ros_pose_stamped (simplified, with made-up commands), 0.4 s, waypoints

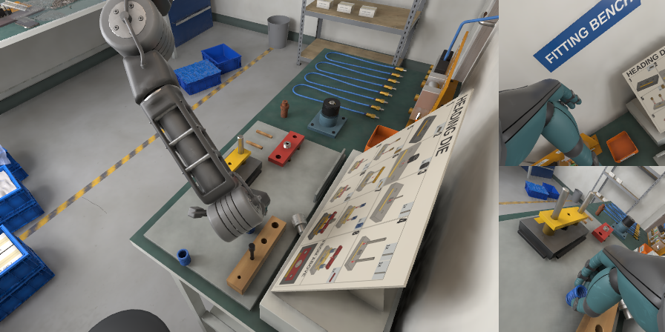R 347 -502 47, -1 -1 -100, -26 97 -1, 18, tips 16 31 124, 23 63 125, 6 64 126, -10 41 59. L 456 -57 496, 0 0 -100, -100 0 0, 96, tips 15 12 123, 21 -106 124, 4 -106 125, -13 -107 122. Camera 571 -803 658, -39 55 -74, 83 56 -3
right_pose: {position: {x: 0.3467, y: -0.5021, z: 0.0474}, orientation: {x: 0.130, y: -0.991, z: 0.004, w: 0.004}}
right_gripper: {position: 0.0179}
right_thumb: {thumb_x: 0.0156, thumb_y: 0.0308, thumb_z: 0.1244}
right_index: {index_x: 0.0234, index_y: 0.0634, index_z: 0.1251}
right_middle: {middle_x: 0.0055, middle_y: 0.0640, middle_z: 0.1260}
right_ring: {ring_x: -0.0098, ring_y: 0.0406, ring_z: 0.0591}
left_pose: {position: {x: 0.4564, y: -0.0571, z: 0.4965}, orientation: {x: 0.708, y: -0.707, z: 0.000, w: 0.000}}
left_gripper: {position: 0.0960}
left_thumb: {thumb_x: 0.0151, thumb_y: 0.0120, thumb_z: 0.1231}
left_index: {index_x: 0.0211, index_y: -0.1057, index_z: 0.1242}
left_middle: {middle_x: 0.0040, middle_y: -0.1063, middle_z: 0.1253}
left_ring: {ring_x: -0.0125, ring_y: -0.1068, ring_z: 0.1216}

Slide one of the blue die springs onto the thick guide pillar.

right_pose: {position: {x: 0.3331, y: -0.4857, z: 0.0892}, orientation: {x: 0.067, y: -0.998, z: 0.003, w: 0.000}}
right_gripper: {position: 0.0034}
right_thumb: {thumb_x: 0.0166, thumb_y: 0.0437, thumb_z: 0.1204}
right_index: {index_x: 0.0226, index_y: 0.0584, index_z: 0.1241}
right_middle: {middle_x: 0.0056, middle_y: 0.0561, middle_z: 0.1234}
right_ring: {ring_x: -0.0098, ring_y: 0.0422, ring_z: 0.0560}
left_pose: {position: {x: 0.4563, y: -0.0571, z: 0.4965}, orientation: {x: 0.708, y: -0.707, z: 0.000, w: 0.000}}
